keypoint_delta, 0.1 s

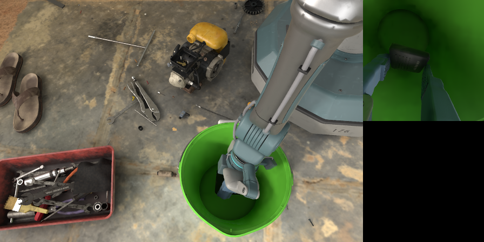R 36 665 95, -26 91 -32, -9 -35 -93, 71. Camera 819, -10 91 41, 99 11 0

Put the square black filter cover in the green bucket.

R501515500501506518498493482
